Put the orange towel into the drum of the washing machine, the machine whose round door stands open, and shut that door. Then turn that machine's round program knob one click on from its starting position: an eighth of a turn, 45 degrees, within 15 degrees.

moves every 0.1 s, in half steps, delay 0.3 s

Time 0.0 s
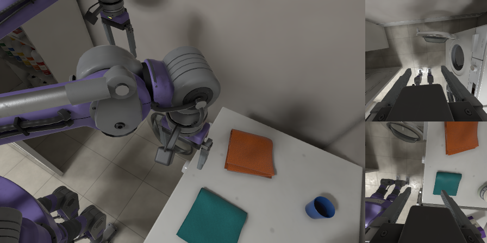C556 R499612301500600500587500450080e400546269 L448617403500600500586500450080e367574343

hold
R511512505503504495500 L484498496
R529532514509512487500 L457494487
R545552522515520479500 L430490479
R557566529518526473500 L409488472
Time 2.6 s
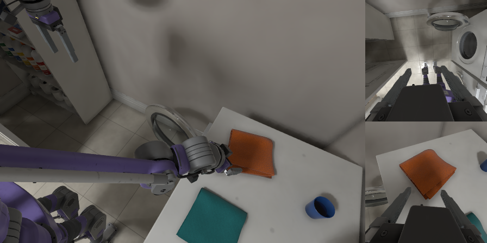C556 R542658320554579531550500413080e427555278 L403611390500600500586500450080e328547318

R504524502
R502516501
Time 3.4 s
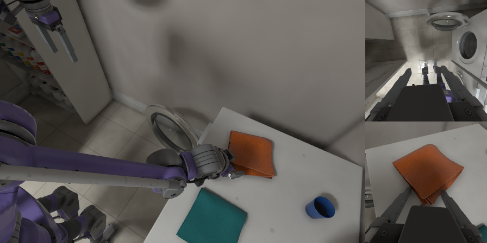C556 R546668321554578532552499414080e436560280 L403611390500600500586500450080e328547318

R501504503501500503460
R501504503501500503460
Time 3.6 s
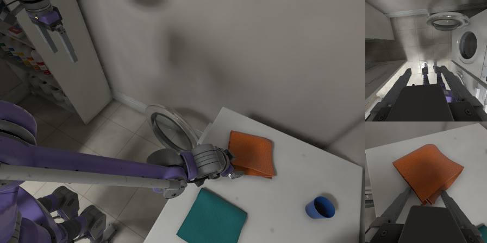C556 R546668321553579532552499414080e436560280 L403611390500600500586500450080e328547318

R502504501502500501460
R500502500502500501490
R499502502502500501490
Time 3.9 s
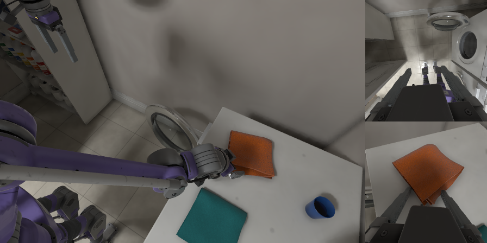C556 R546668321553579531552499414074e436560280 L403611390500600500586500450080e328547318

R499504502501500503490
R499502502499500502490
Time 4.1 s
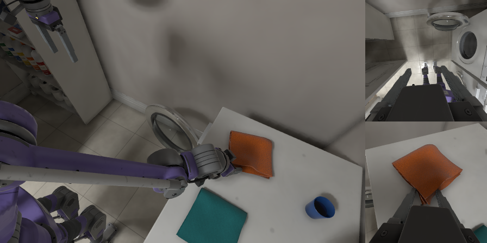C556 R547668321553578532552499414045e436560280 L403611390500600500586500450080e328547318

R499502502500500500490
R501502503502500501490
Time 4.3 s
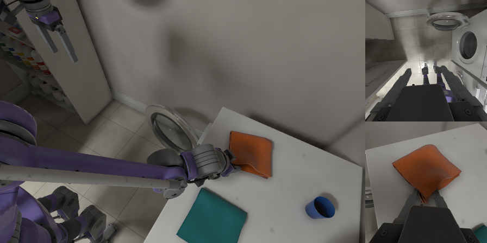C556 R547668321553578532552500414041e436560280 L403611390500600500586500450080e328547318

R500502500501500503490
R500504500499500502490
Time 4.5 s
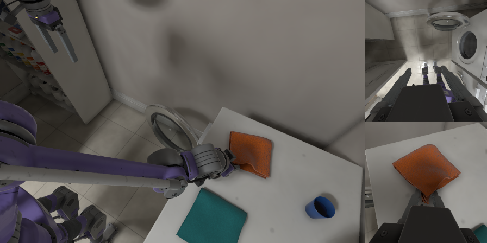C556 R547668321553579531552499414025e436560280 L403611390500600500586500450080e328547318

R500504500500500500492
R500502500500500500493
